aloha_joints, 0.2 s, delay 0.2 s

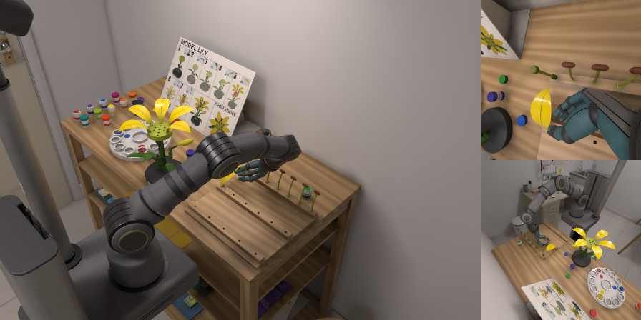R joints 22 55 25 73 14 71 24, 503 86 83, -62 70 -35, 50 0 -87, 17, tips 13 25 104, 18 55 106, 3 55 105. Torso joints 593. Base. Camera -238 -669 1022, 54 55 -64, 71 -70 0
[0.381, 0.963, 0.432, 1.267, 0.243, 1.237, 0.419, 0.22, 0.013, 0.025, 0.104, 0.018, 0.055, 0.106, 0.003, 0.055, 0.105, 0.593, 0.000, 0.000, 0.000]

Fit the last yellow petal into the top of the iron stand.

[0.347, 0.942, 0.445, 1.363, 0.259, 1.137, 0.437, 0.21, 0.013, 0.025, 0.104, 0.018, 0.054, 0.105, 0.003, 0.055, 0.105, 0.593, 0.000, 0.000, 0.000]
